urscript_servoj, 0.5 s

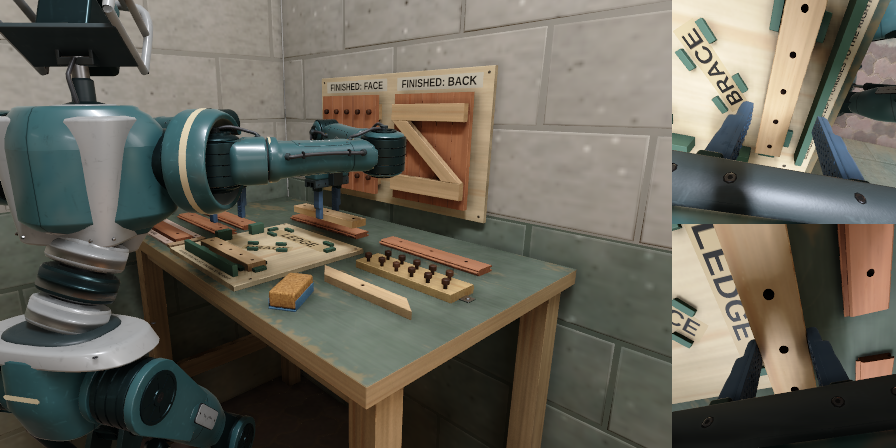R joints 91 65 -86 103 -89 95 -15, 448 -334 88, 0 -1 -100, 79 -61 0, 45. L joints 95 -10 -83 98 -85 96 -19, 276 -134 115, 1 1 -100, -80 61 0, 61. Torso joints 312. Base. Camera -670 -587 361, 95 20 -26, 20 -98 -1
servoj([1.5864, 1.1288, -1.4995, 1.7900, -1.5480, 1.6584, -0.2543]) # right
rq_move(152) # right
servoj([1.6528, -0.1816, -1.4525, 1.7023, -1.4789, 1.6757, -0.3290]) # left
rq_move(114) # left
set_torso([0.312])
set_base([0.000, 0.000, 0.0000])

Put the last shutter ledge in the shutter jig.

servoj([1.5560, 1.0001, -1.5688, 1.8938, -1.5798, 1.5667, -0.0234]) # right
rq_move(174) # right
servoj([1.6561, -0.1821, -1.4482, 1.7020, -1.4757, 1.6787, -0.3283]) # left
set_torso([0.310])
set_base([0.000, 0.000, 0.0001])
